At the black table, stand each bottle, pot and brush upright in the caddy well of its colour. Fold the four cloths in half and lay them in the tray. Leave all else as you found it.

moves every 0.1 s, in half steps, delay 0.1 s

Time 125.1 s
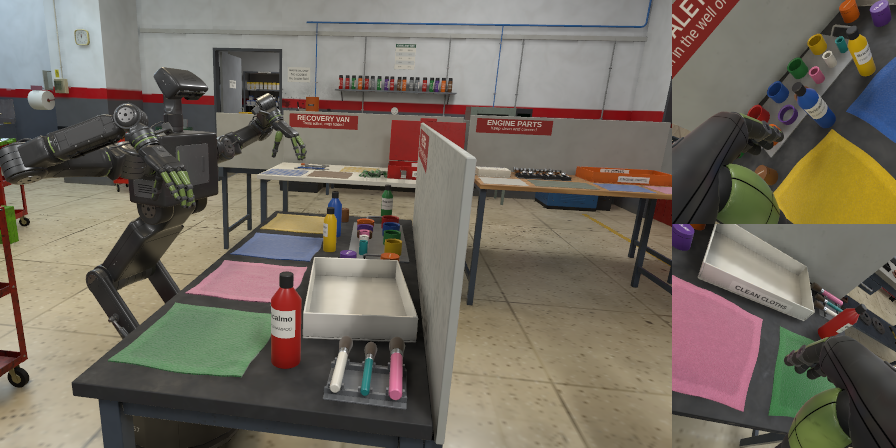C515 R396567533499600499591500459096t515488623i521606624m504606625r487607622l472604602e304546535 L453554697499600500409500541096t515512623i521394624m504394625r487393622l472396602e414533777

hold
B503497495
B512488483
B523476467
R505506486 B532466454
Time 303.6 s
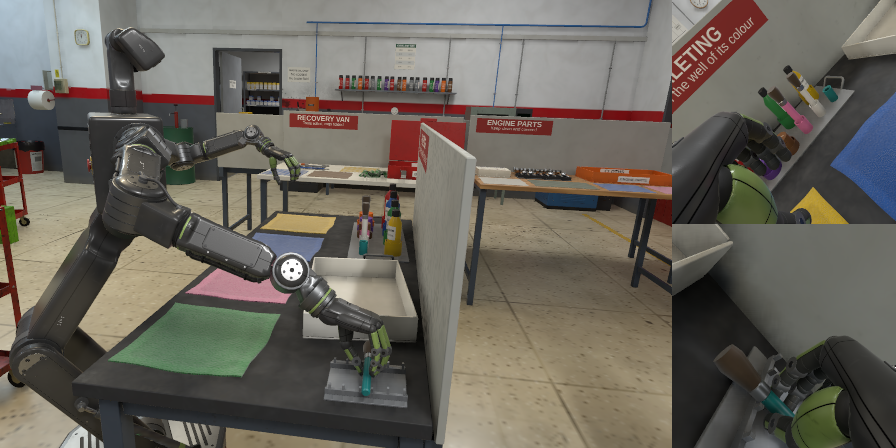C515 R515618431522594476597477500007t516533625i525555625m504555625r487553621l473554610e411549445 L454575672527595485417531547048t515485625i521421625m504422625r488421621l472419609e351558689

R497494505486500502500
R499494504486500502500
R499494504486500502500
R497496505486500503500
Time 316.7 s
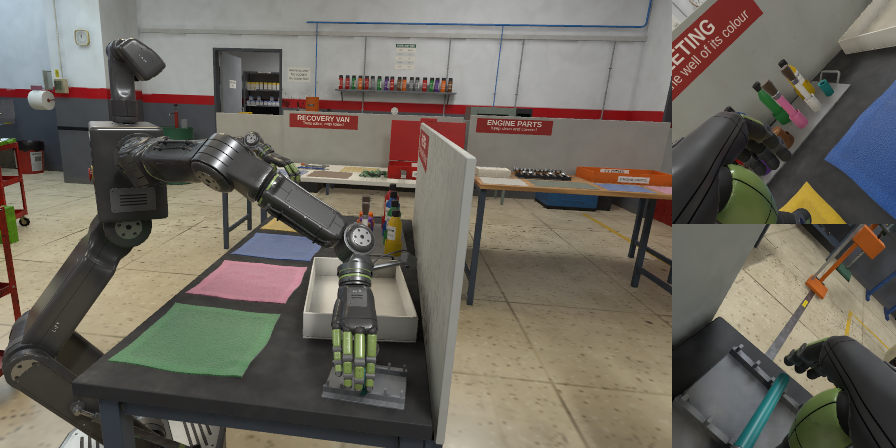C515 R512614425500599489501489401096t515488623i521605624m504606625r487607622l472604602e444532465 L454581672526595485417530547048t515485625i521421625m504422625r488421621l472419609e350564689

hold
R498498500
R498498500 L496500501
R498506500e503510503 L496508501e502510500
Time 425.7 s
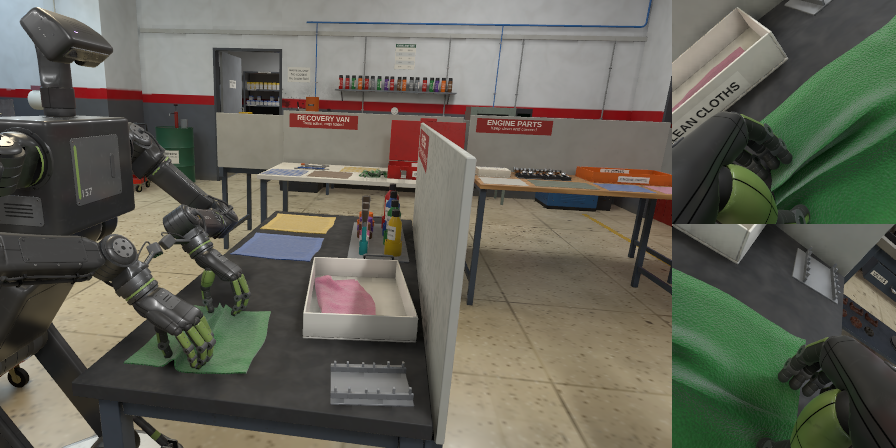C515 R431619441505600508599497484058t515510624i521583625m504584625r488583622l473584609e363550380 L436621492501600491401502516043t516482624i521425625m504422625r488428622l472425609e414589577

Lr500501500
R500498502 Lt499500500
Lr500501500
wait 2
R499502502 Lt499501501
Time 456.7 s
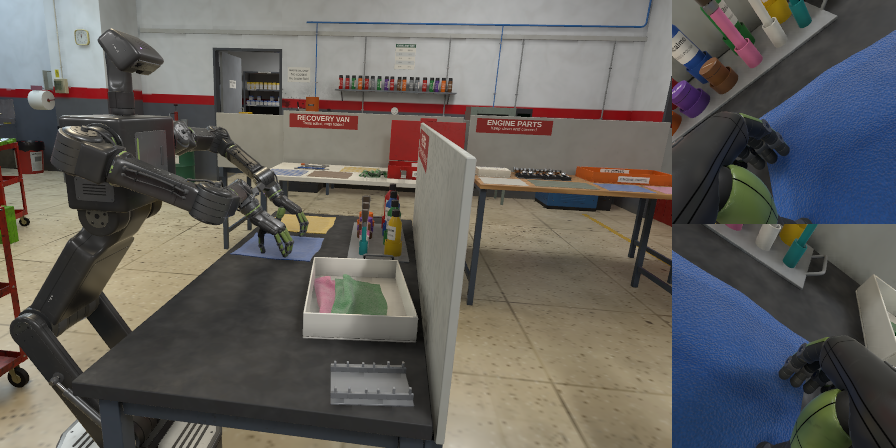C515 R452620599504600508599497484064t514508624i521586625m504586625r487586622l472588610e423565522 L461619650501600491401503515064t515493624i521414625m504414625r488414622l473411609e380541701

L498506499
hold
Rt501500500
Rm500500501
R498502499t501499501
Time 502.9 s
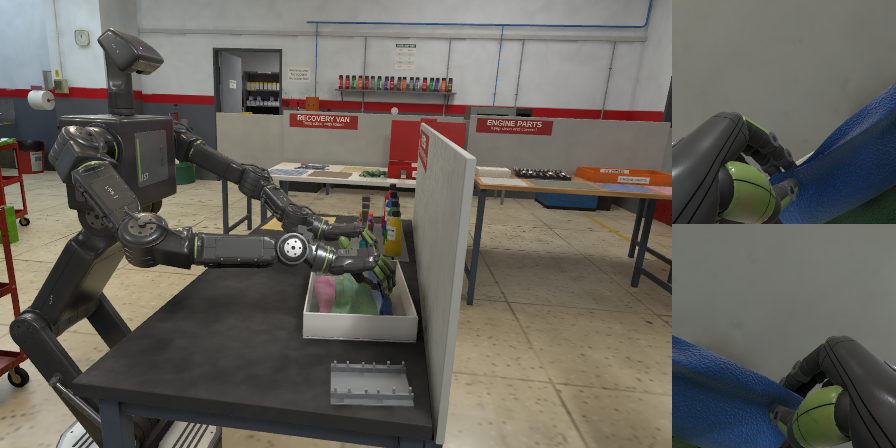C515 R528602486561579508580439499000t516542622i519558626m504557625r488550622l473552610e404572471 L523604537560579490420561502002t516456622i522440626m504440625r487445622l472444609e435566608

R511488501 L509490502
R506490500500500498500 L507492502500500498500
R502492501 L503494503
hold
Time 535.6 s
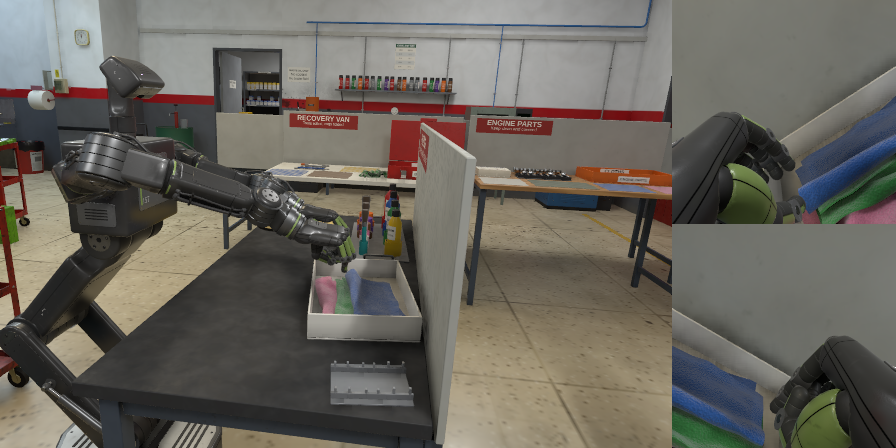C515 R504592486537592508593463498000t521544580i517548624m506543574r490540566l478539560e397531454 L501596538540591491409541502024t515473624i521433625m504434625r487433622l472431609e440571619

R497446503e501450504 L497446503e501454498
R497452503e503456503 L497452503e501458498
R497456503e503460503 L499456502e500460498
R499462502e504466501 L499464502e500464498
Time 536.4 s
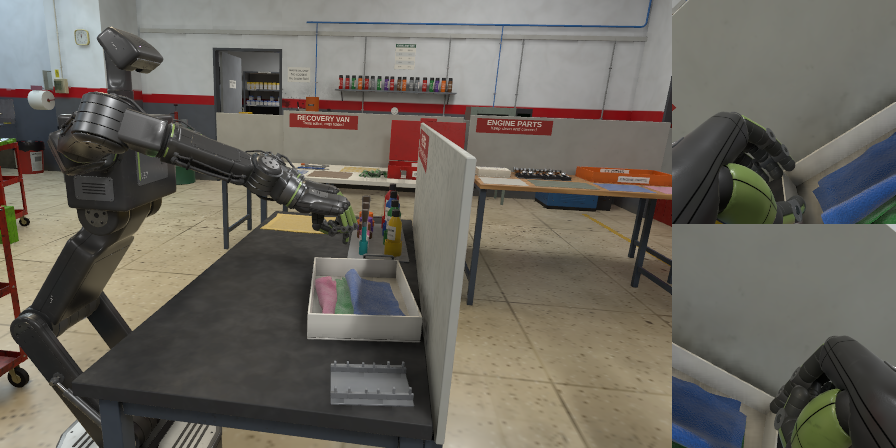C515 R505576486538592508593462498000t521544580i517548624m506543574r490540566l478539560e397515454 L501580538540591491409541502024t515473624i521433625m504434625r487433622l472431609e440556619

hold
Ri500498500
Rt500500503i500502501m500500501
Rt499498518i499518504m500501513r500499506l500500502
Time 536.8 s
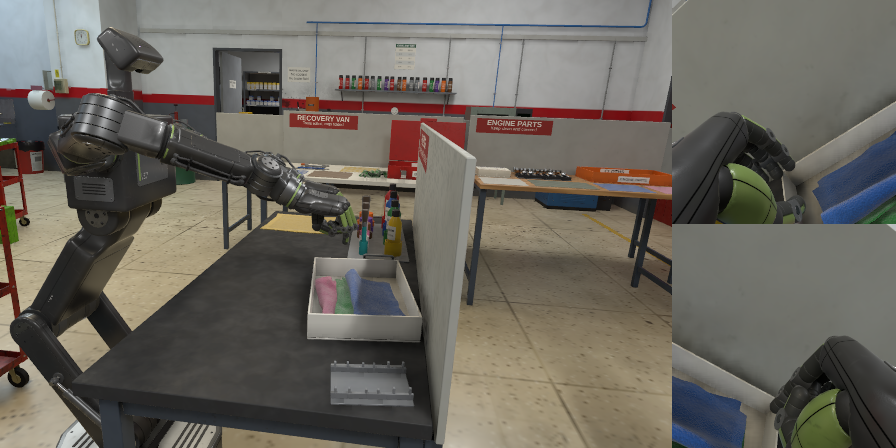C515 R504576486538592508593462498000t521544580i517548624m506543574r490540566l478539560e397515454 L501581538540591491409541502024t515473624i521433625m504434625r487433622l472431609e440556619

Rt496480538i500540504m499514534r499500525l501498517
Rt494452540i502551500m498545547r498526550l498513541
Rt495447525i504537497m498554536r496563548l495547546
Rt498465508i504523496m499545517r498566529l493562527
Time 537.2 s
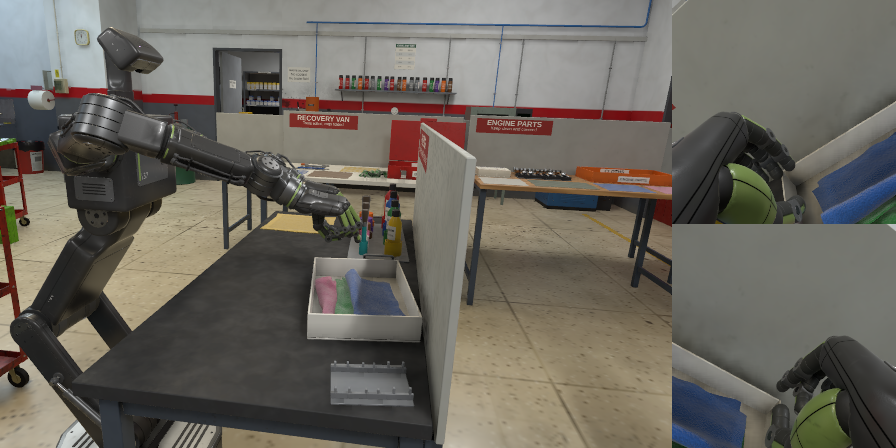C515 R504576486538592508593462498048t517516623i518592628m504568618r489548606l477540590e397515454 L501581538540591491409541502024t515473624i521433625m504434625r487433622l472431609e440556619

Rt500484498m500526502l496552503
Rt500494498m500512500r501514498l500523495
Rr500504499l501508496
Ri500501500l500505497
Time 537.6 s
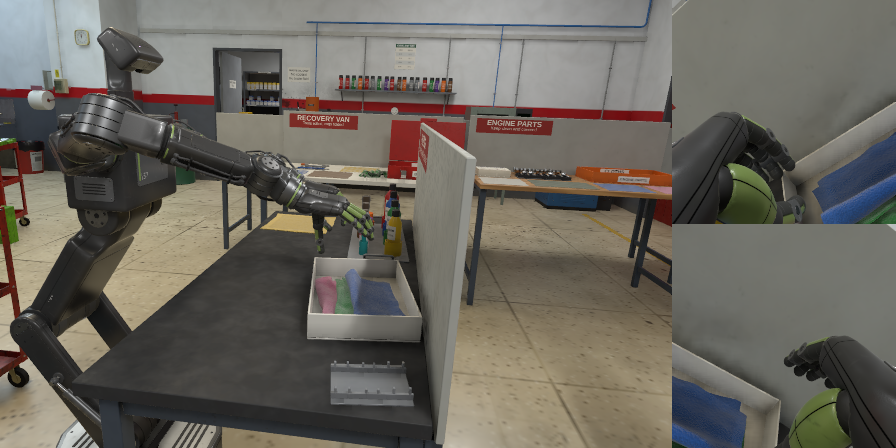C515 R504576486538592508593462498096t516490623i521605624m504605625r488605622l472601604e397515454 L501580538540591491409541502024t515473624i521433625m504434625r487433622l472431609e440556619

Rt500503501i500497501m500497500r500498500l499499501 Lt500503500i500497500m500497500r500497500l500497500
R494500510t500517502i500483502m500488500r500488500l499495503 L494498510t500515500i500485500m500486500r501489500l500485500
R489502521500500502500m500488500l500490504e501518496 L491500521500500502500t500521500i500479500m500479500r501483500l499481500
R484504535501500504500i500488500m500488500r500489500l500495502 L488504534499502504500t500518500m500482500l501484500
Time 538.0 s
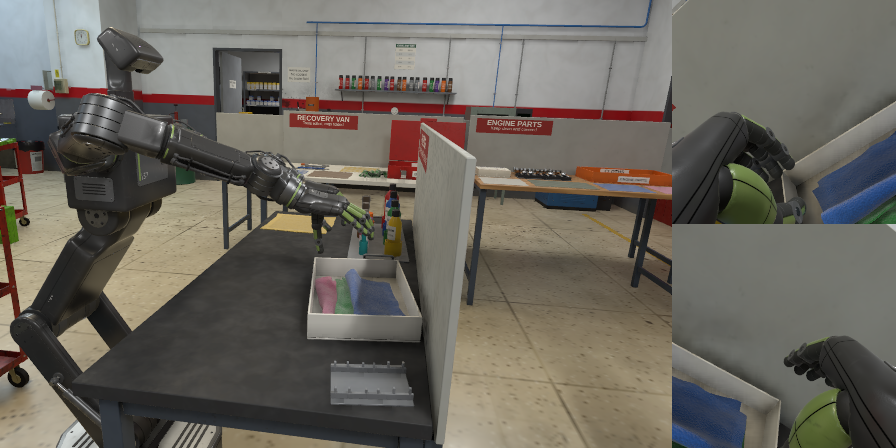C515 R504576486538592508593462498093t515493624i521601625m504602625r488602622l472599605e397516454 L500581539540591491409541502032t515477624i521429626m504430625r487430622l472427610e440556619

R479506547501502504500t500503500i500500499m500498500r500494500l500498501 L485506547499502504500r500488500
R474508560499502504500t500501500i500500499m500499500r500499500l500501500 L480506559501502504500m500496500
R467512573500502506500t500505500i500497500m500499500r500497500 L474510569501502506500l500498499
R465514579500502506500t500513500i500492501m500496500 L472512577500502508500e490504575
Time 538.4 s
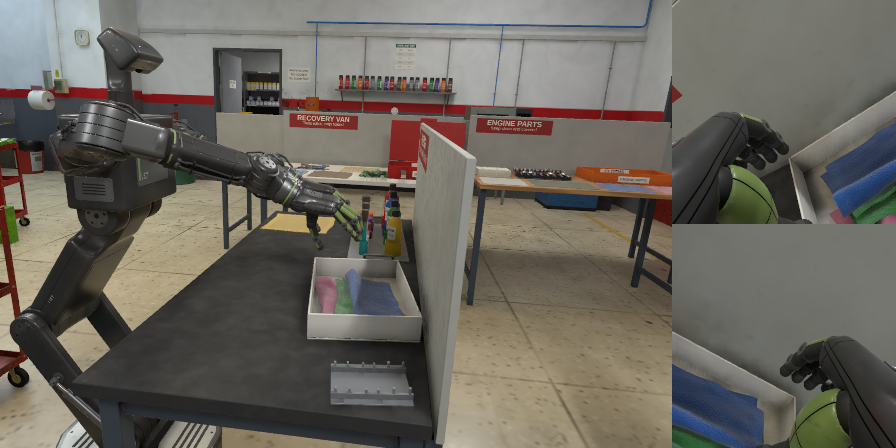C515 R499579497535594508594466496072t515505625i521590625m504593625r488592622l473591609e398519454 L496582549537592490407538503067t515494624i521412625m504412625r488412622l473411609e439559633

R462516584500502508500t500499499i500499500m500499500r500499500 L470512584500502508500
R460516587500502508500m500497500r500499500 L469512587502502508500l500501500
R461516589500502508500i500503500 L469514587502504510500l501502501
R460516587502502508500t500497500m500498500 L471512586501504510500
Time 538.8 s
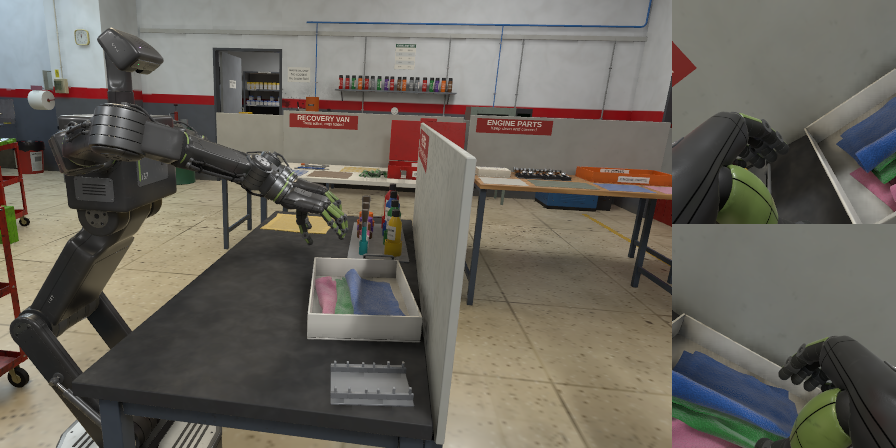C515 R492582513530595507595470495065t515508624i521587625m504590625r488590622l473591609e402519458 L491585565532594490406533505068t515495624i521412625m504412626r488412622l472410608e436559646

R460516587502502508500e540496543 L471514586500502508500e462492586
R460516587500502508500 L471512586500502508500l500499500
R460516587500502508500 L469514587502502508500
R460518587500502508500 L468514585502502508500
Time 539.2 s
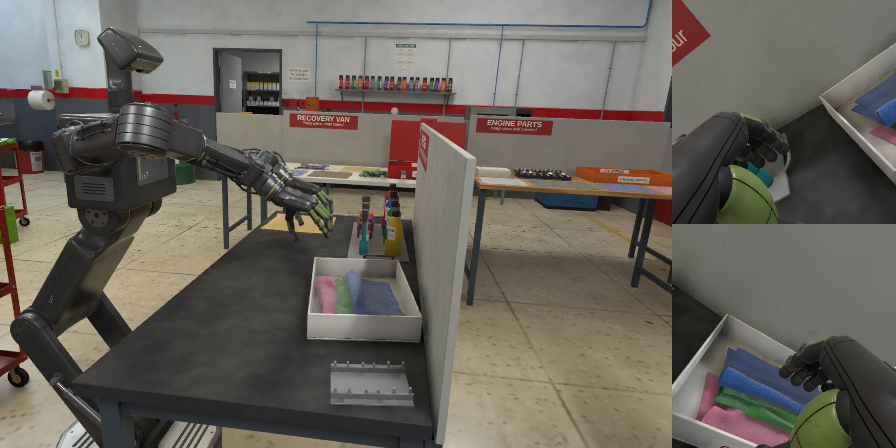C515 R483586532525596508597475493068t515505624i521588626m504588625r488589622l473591609e410519466 L484588583526596489404527507068t515495624i521412625m504412626r488412622l473411609e428558665

R462516584500502506500 L468514583500504508500
R462516584500502506500 L470512584501504510500
R460516585500502508500 L470512584502502510500
R462516584502502508500 L470512582502502508500
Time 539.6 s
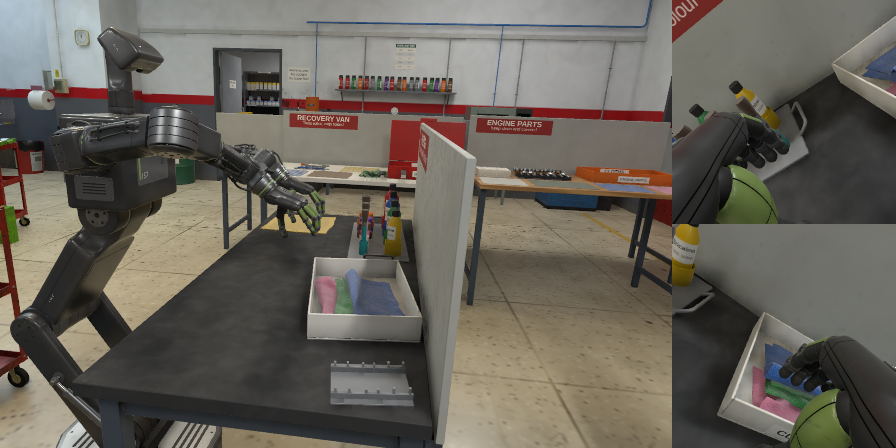C515 R474590553519598507598481491068t515505624i521588626m504588625r488589622l473591609e421521483 L477592604519598490402520510068t515495624i521412625m504412626r488412622l473411609e411554685

R461516582502502508500 L470514582500502508500
R459516583500502508500 L470512582500504508500
R461516582500502508500 L470512582500504508500
R461516582501504506500 L471512580502502508500
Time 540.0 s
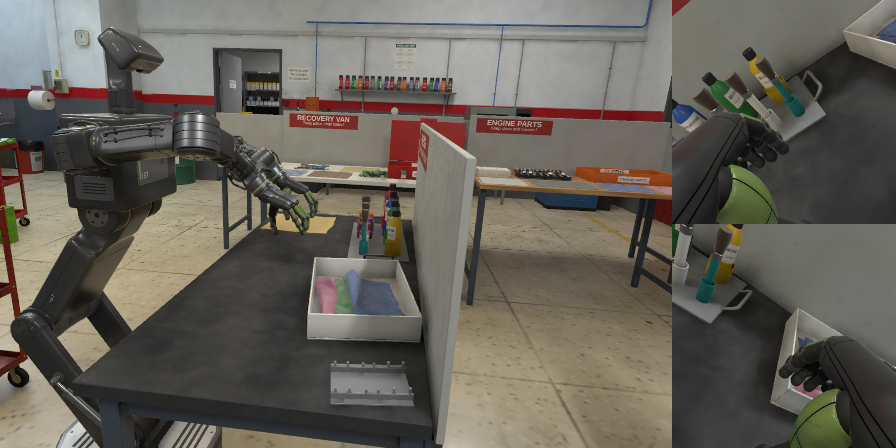C515 R466594569514599508599487489068t515505624i521588626m504588625r488589622l473591609e425523495 L471595621513599490402515511068t515495624i521412625m504412626r488412622l473411609e398548694

R463514580501504506500 L472512575502502508500
R465514573501502506500e510530570 L473512571500502508500
R467514566501500506500e507550558 L475510564500502506500
R470510559501500506500e505558550 L480508557501502506500
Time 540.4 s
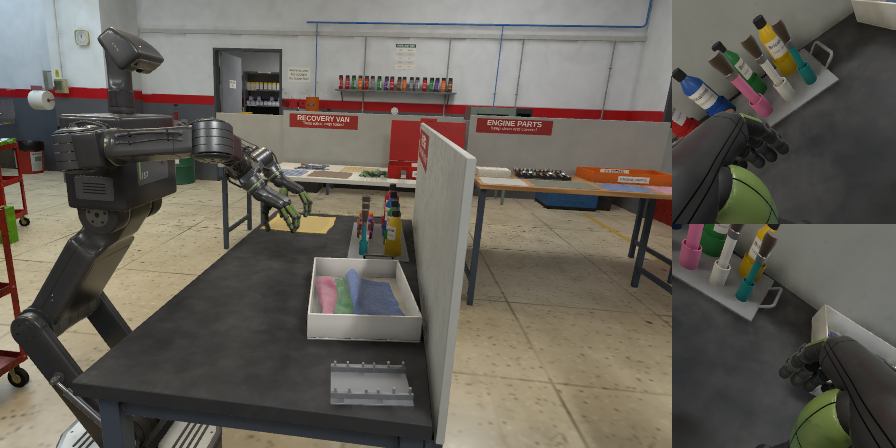C515 R458597586510599508599491487068t515505624i521588626m504588625r488589622l473591609e428528512 L464598638507599490401509513068t515495624i521412625m504412626r488412622l473411609e384539700

R476508550501502504500e499554546 L481506548501502506500
R479508540501502504500e497546538 L483504539
R484506533e495544536 L486502533500500502500
R486504526500500502500e495536528 L489504523501500504500
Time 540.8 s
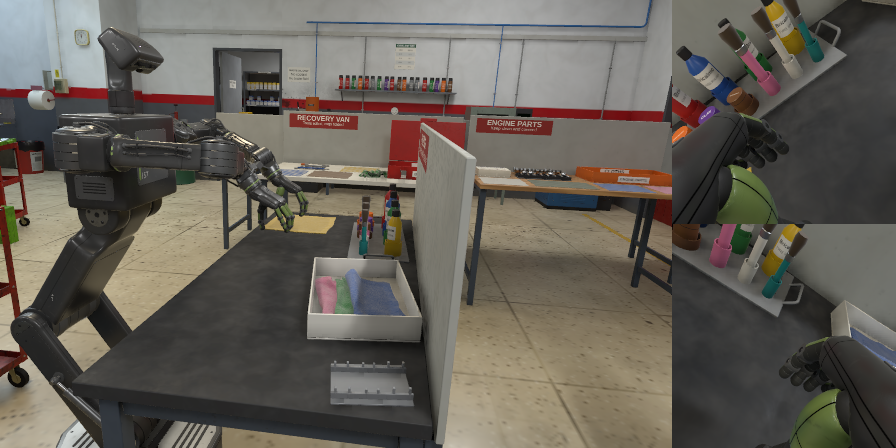C515 R453599598506599508599495485068t515505624i521588626m504588625r488589622l473591609e428539521 L460600649504599490401505515068t515495624i521412625m504412626r488412622l473411609e375533702

R488502518e495526522 L492502517
R494500508e497518511 L494500510
R496498501500500500500
R498498499
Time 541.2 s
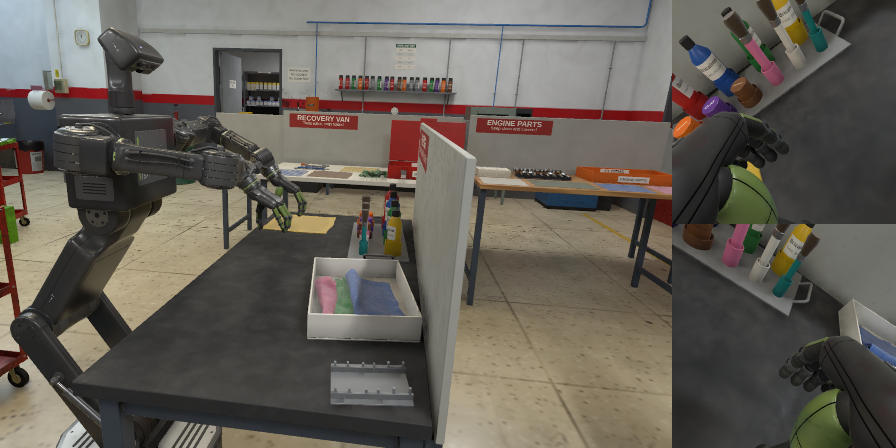C515 R451600602505600508599496485068t515505624i521588626m504588625r488589622l473591609e428545525 L459601653502599490401504515068t515495624i521412625m504412626r488412622l473411609e372531703

hold
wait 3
R497498495 L499498494
L498498492
R499498496
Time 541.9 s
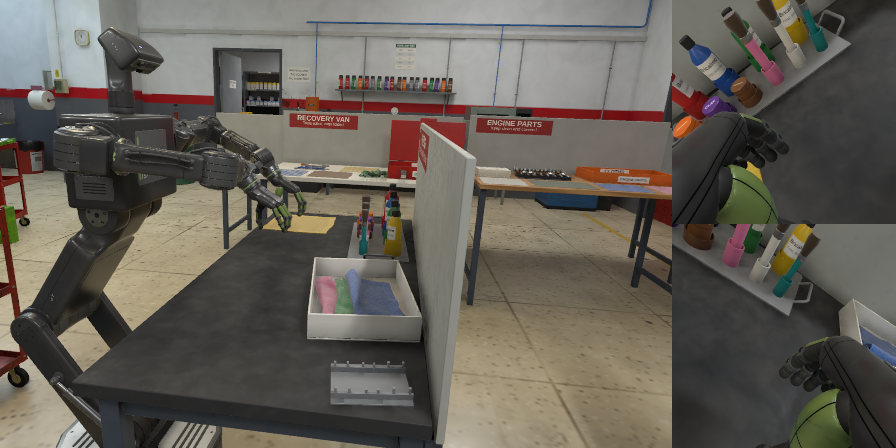C515 R451601602505600508599496485068t515505624i521588626m504588625r488589622l473591609e428545525 L459601653502599490401503515068t515495624i521412625m504412626r488412622l473411609e373531703

hold
hold
hold
B500504500
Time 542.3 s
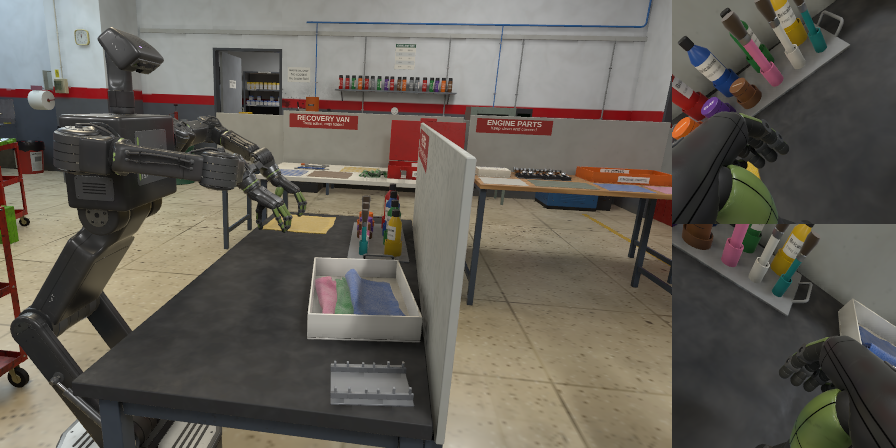C515 R451601602505600508599496485068t515505624i521588626m504588625r488589622l473591609e428545525 L459601653502600490401503515068t515495624i521412625m504412626r488412622l473411609e373531702

B500511500
B500520499
B500527499
B500534499
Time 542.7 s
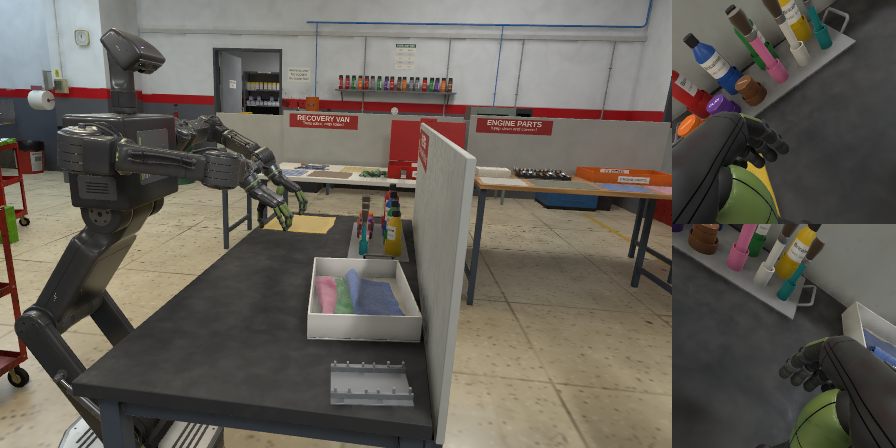C515 R451600607505600508599496485068t515505624i521588626m504588625r488589622l473591609e428545529 L460601658502600491401504515068t515495624i521412625m504412626r488412622l473411609e373531707

B500541499
B501546499
B501550499
B500552499
